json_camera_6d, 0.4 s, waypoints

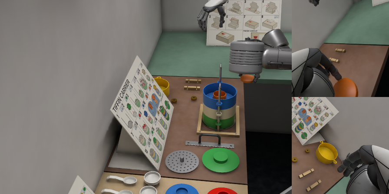R 318 -336 1756, 7 85 53, -97 18 -16, 71, tips 11 7 134, 25 95 136, 6 95 135, -11 96 131. L 440 -90 1597, 5 83 55, 68 37 -63, 38, tips 12 -12 134, 16 -86 136, 7 -47 77, -11 -44 68. Base. Camera 950, -7 -85 -53
{"right": {"position": [0.318, -0.336, 1.756], "rotation": [0.235, 0.500, -0.834, -0.969, 0.181, -0.165], "gripper": 0.071, "thumb": [0.011, 0.007, 0.134], "index": [0.025, 0.095, 0.136], "middle": [0.006, 0.095, 0.135], "ring": [-0.011, 0.096, 0.131]}, "left": {"position": [0.440, -0.090, 1.597], "rotation": [0.727, -0.411, 0.550, 0.684, 0.371, -0.628], "gripper": 0.038, "thumb": [0.012, -0.012, 0.134], "index": [0.016, -0.086, 0.136], "middle": [0.007, -0.047, 0.077], "ring": [-0.011, -0.044, 0.068]}, "base": [0.000, 0.000, 0.000]}

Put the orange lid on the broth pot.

{"right": {"position": [0.317, -0.337, 1.756], "rotation": [0.235, 0.499, -0.834, -0.970, 0.181, -0.165], "gripper": 0.071, "thumb": [0.011, 0.007, 0.134], "index": [0.025, 0.095, 0.136], "middle": [0.006, 0.095, 0.135], "ring": [-0.011, 0.095, 0.131]}, "left": {"position": [0.360, -0.071, 1.512], "rotation": [0.759, -0.390, 0.522, 0.649, 0.378, -0.661], "gripper": 0.036, "thumb": [0.012, -0.014, 0.134], "index": [0.016, -0.084, 0.136], "middle": [0.007, -0.047, 0.077], "ring": [-0.011, -0.044, 0.068]}, "base": [0.000, 0.000, 0.000]}
